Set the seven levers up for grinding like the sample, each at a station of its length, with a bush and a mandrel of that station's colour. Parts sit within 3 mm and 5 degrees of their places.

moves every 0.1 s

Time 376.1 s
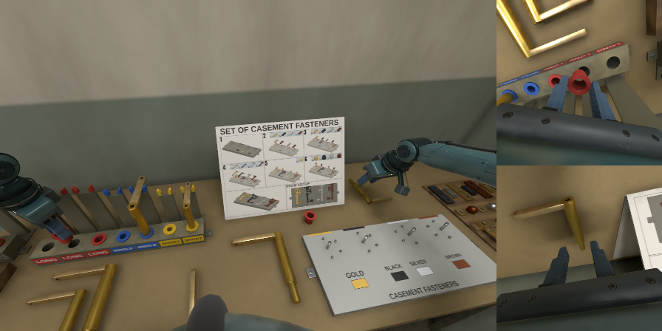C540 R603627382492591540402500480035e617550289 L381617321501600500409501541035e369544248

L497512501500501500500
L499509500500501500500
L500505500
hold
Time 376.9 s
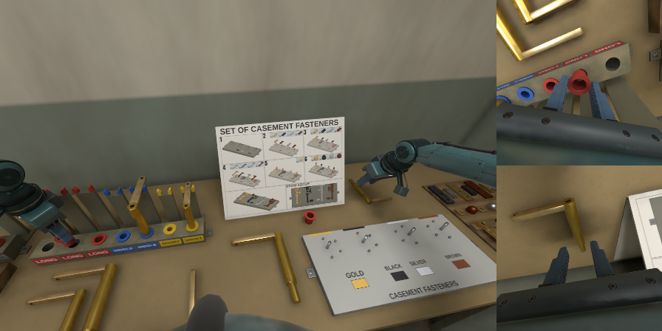C540 R602629382492591540402500479035e616551290 L380621322501600500409500542035e369545250

R500523502 L500502505500500501500
R500525501 L499503503
R500522500 L500505501
R501516500500500500464 L500507500
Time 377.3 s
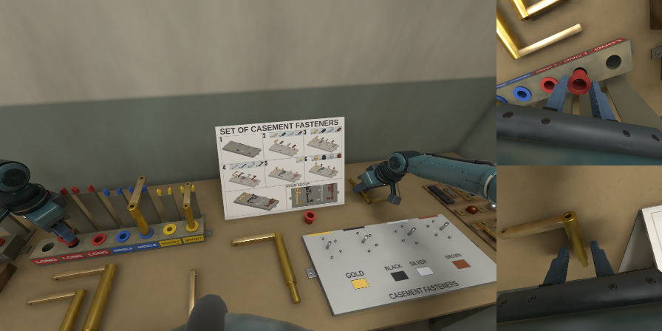C540 R602639382492592539402500479035e613555293 L380623323500600500409500542035e370546251

R500509500 L500510500
L500511500
R500500500 L500508500
hold
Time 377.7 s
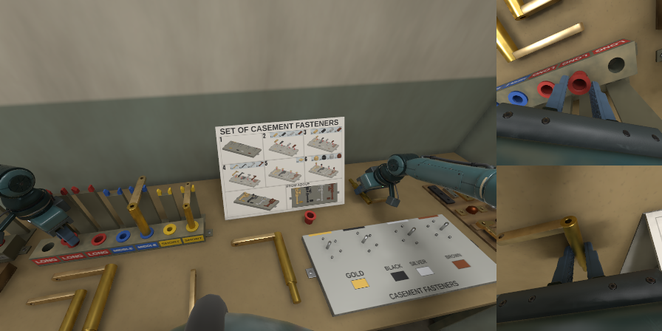C540 R602640382492592539402500480019e612557293 L380627323500600500409500542035e370547252

hold
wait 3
L500505500e501498503
L500511500
L500513500
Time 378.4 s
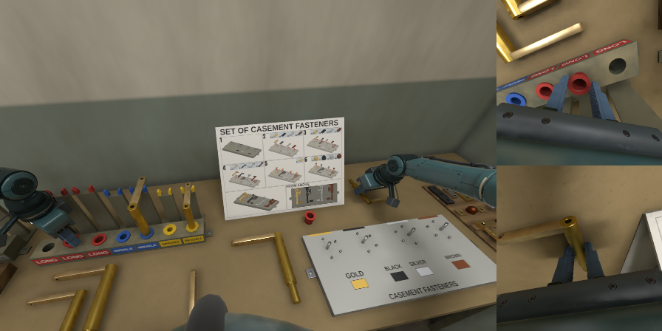C540 R602641382492592539402500480018e612557293 L380629323500600500409500542035e371547253

L500512500500500500510
L500507500500500500505
hold
hold
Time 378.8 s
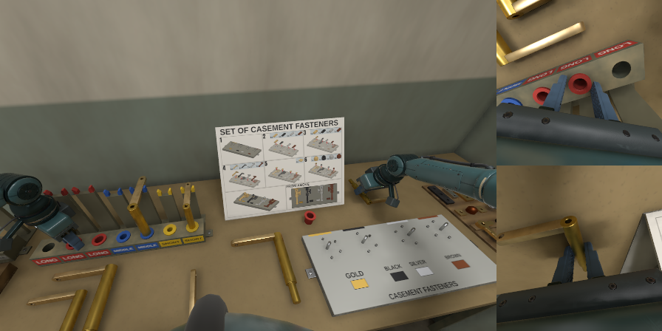C540 R602641382492592539402500480018e612557293 L380632323500600500409500542040e371549254

R500500500
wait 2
R500496500 L499499500
R500491500 L499498500500500500494
R500480500501499499500
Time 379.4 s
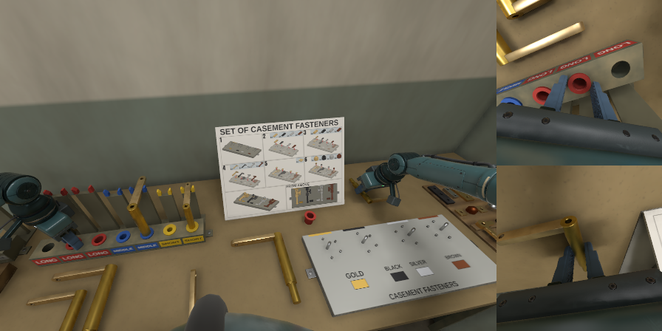C540 R602639382492592539402500479018e613556292 L380632322500600500409500542036e371548253

R499470499502497498500
R498458494502493495500e515478486 L500501500500500500497
R495449489503489492500e518475481 L500503500500496500500
R491450481504485488500e520478474 L500502500500478500500
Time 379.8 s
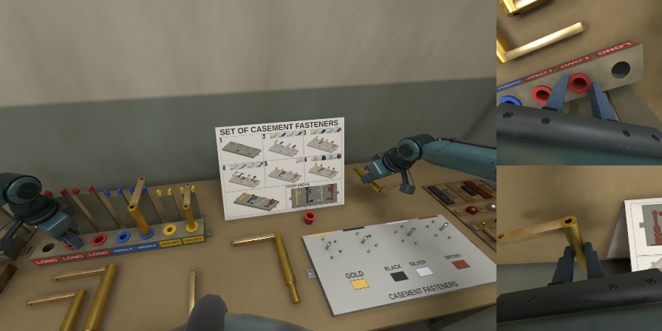C540 R601620379495590542406510467018e619548287 L380632323500600500407500536035e371549253

R486457475504482485500e518484473 L500502499500458500500
R481466472503481483500e514490476 L500502500500449500500
R477471472503481482500e510493482 L500501500500447500500
R474477473503480482500e506496487 L500501499501447500500
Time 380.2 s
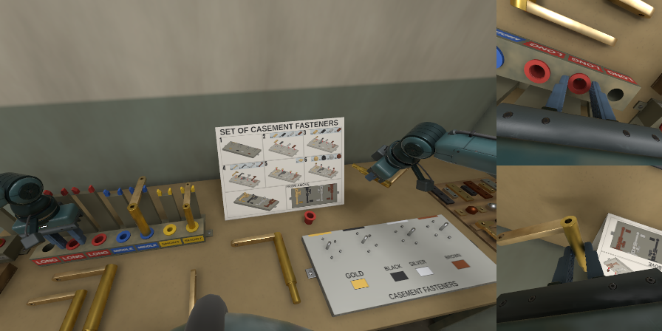C540 R593606366506588548425535445018e625543276 L380632323499600500407499463036e371549254

R470481474502480482500e504496494 L500501500501450500500
R466484477501480481500 L500501500500468500500
R462486480501480481500 L500501500500488500515
R459489483500480481500 L500500501
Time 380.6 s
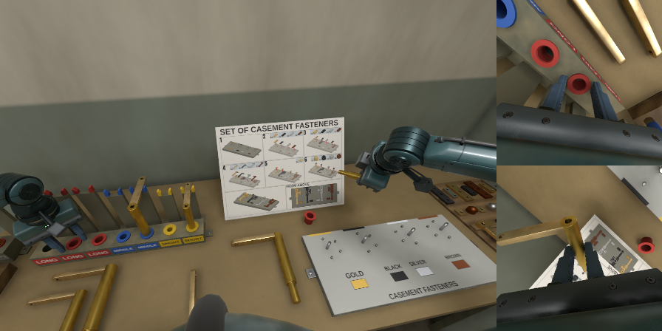C540 R578599356515584553457554428018e625541276 L380632322498600500428499431044e371549254

R458489486500481481500 L500498501
R456490488500481481500 L500494501
R455491489501481482500e476495536 L500489500
R454492491501481482500e470493539 L501478499e498495499
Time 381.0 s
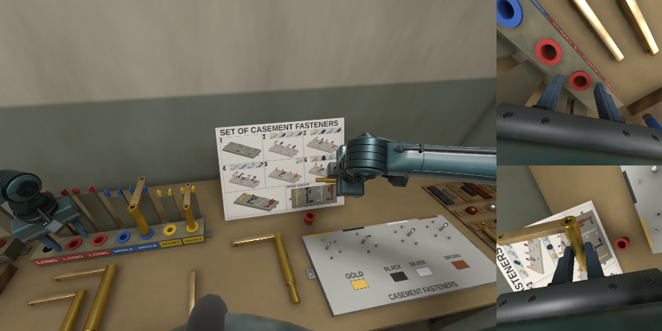C540 R562596352522579558490561421018e617541289 L380630323498600500427499431050e371548253

R453492493501482481500e464493540 L505466500500500500482e497490495
R453493494500482481500e458495540 L516455502e497485497
R453493495501482481500e453493537 L530447505499501500500
R455494495501482480500 L544451507498500500500
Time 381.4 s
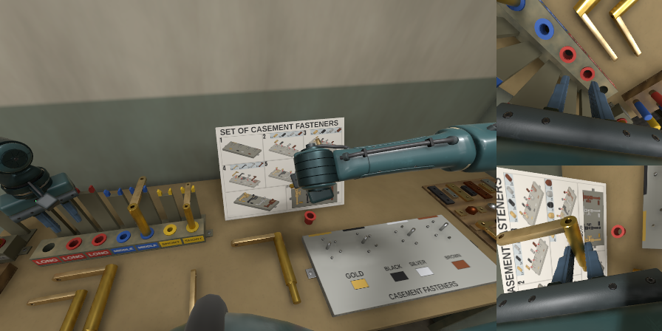C540 R541593349527571565529559425018e600538306 L387612324498600500427498431032e370542252

R455494496501483480500 L554459509
R456495498501483480500 L560468510498498500500
R458496498502483479500 L564474511498497500500
R461496498503483478500 L565477511498496500500e525488538
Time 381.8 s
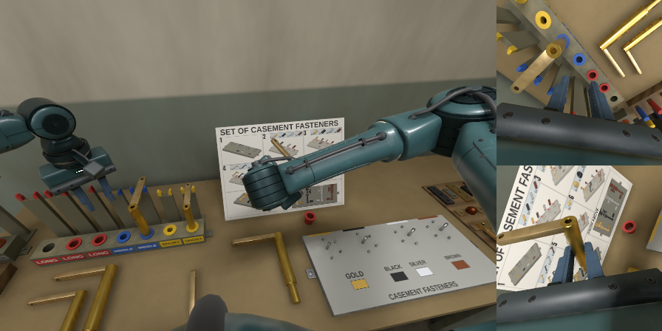C540 R520591347530559575568542440018e577535317 L416595329497600497430496429032e376537264

R463497498502484478500 L565477512499496499500e529486538
R464497498502485477500e446484505 L564476512499495499500e533486537
R465497499502486477500e443479500 L563474513499494500500
R467498499502488479500e449486497 L562473513499493500500
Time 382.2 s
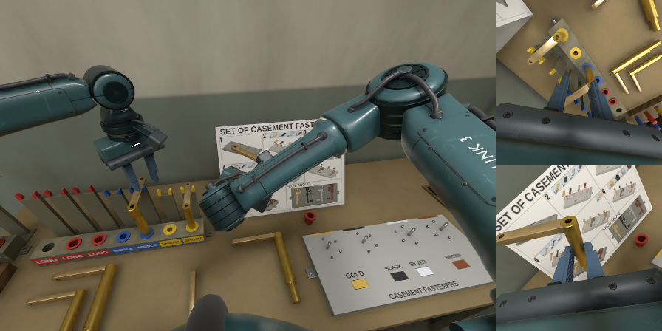C540 R506590347531547583588519456018e554529319 L440586334497600496435495424032e391531281

R470500499501491482500 L562471514500492499500
R478501499500494487500 L562469515501491499500
R485500499500497493500 L560469516502490499500
R493499499500499497500 L559470517502489499500
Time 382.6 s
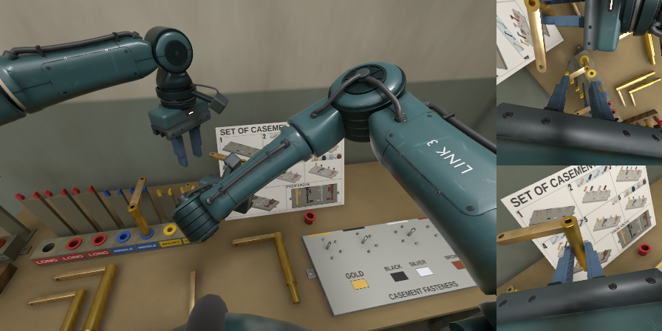C540 R496591347532540586594500465018e540529318 L470571342499600496447496415032e411524293

L558472518502489499500
L550480516503489499500e550487509
L539489513503491499500e539491504
R500499499501500500500 L522500508502494499500
